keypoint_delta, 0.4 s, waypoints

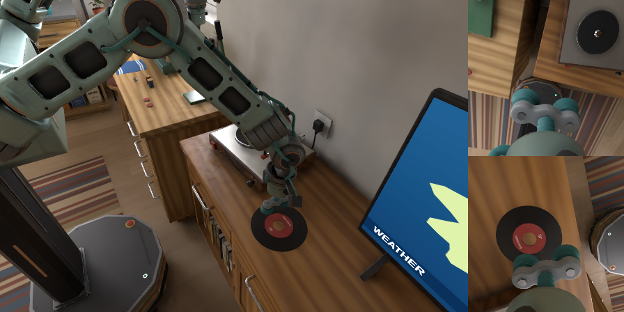R 102 544 417, -1 100 0, -89 -2 -45, 40. L -118 301 910, 0 100 0, 47 0 -88, 40. Camera 701, 0 67 75, 100 0 0

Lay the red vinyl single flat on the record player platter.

R532625502508500474496501530 L500500500
